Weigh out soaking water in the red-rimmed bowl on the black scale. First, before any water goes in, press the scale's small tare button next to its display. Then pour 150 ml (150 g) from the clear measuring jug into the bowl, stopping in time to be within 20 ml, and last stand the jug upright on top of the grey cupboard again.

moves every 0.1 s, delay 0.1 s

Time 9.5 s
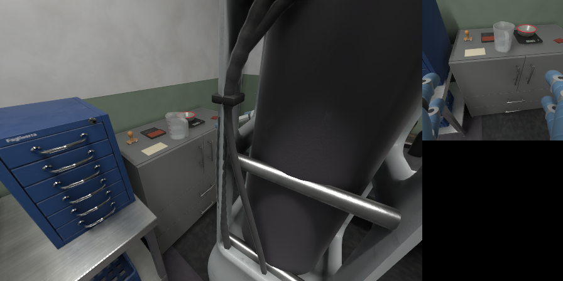C528 R527551376438543565572499569126t518426647i518574647m482574647r482426647e521472270

hold
B503500498
B510500492
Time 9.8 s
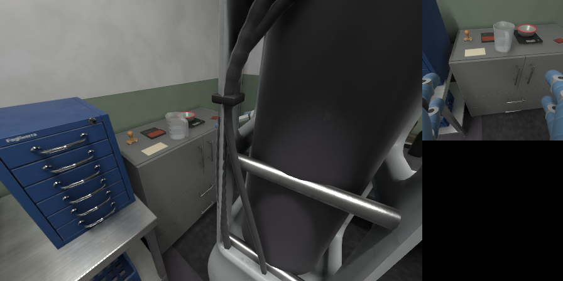C528 R527551376438543565572499569126t518426647i518574647m482574647r482426647e521472270

B520500485
B530500477
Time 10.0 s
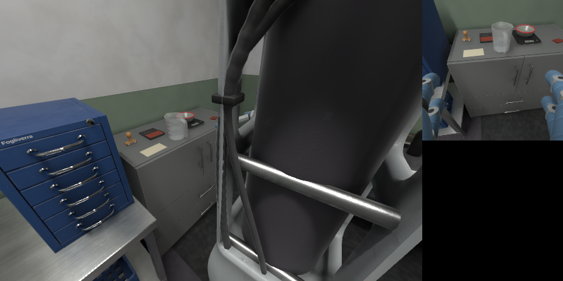C528 R527551376438543565572499569126t518426647i518574647m482574647r482426647e521472269

B540500470
B548501464
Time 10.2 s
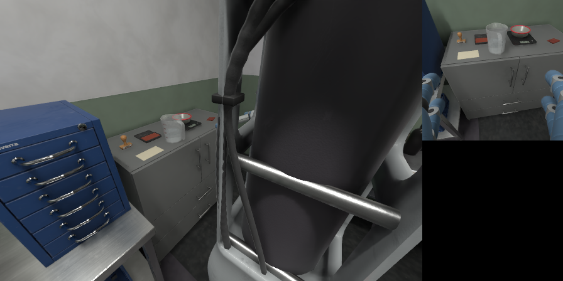C528 R527551376438543565572499569126t518426647i518574647m482574647r482426647e522472268

B555504459
B561506455
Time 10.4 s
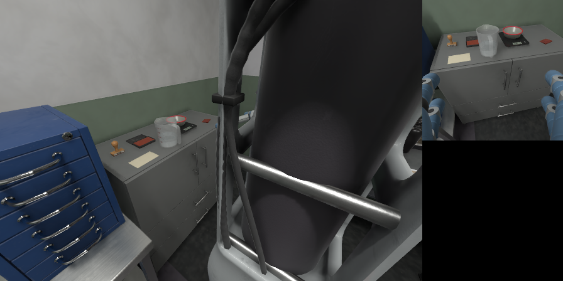C528 R527551376438543565572499570126t518426647i518574647m482574647r482426647e522472267

B565507452
B567510450
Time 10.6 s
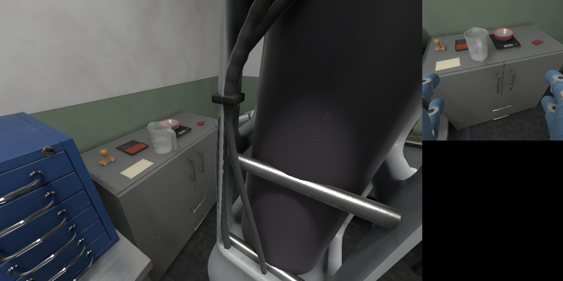C528 R527551376438543565572499570126t518426647i518574647m482574647r482426647e523472267

B567513449
B566515450
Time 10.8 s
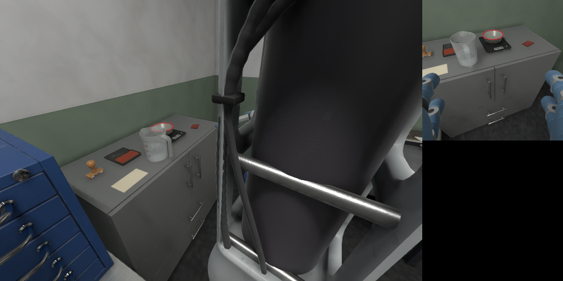C528 R527551376438543565572499570126t518426647i518574647m482574647r482426647e523472267

B562517452
B557518455
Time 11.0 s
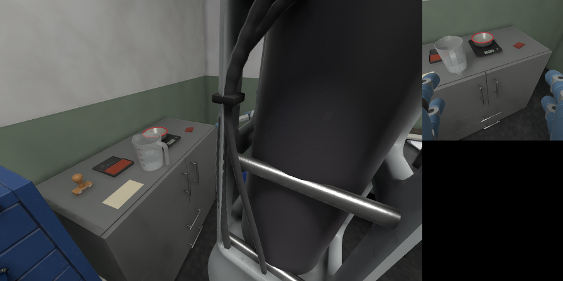C528 R527551376438543565572499570126t518426647i518574647m482574647r482426647e523472267

B551518459
B544517464
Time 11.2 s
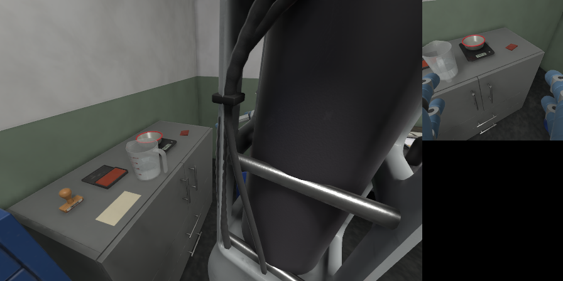C528 R527551376438543565572499570126t518426647i518574647m482574647r482426647e523472268

B536515470
B528512477
